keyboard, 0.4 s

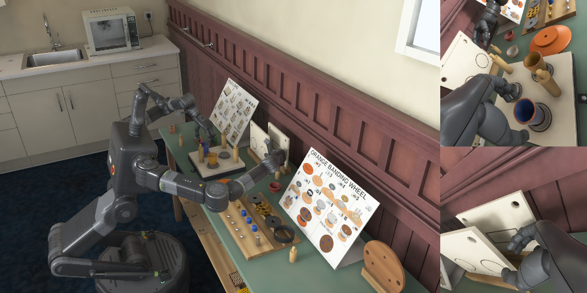R 208 998 1598, -34 42 84, 93 1 37, 31, tips 15 24 124, 24 70 125, 6 70 125, -10 40 66, -21 39 59. L -125 988 1744, 1 100 1, -84 0 55, 57, tips 15 -11 125, 24 -83 126, 6 -83 125, -10 -41 65, -21 -39 59. Base. Camera 1120, -2 51 86, 100 4 0

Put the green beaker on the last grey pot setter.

L> d17 f6 w78 z3 thumb 0 1 0 index 0 -2 0 middle 0 -1 0 ring 0 1 0
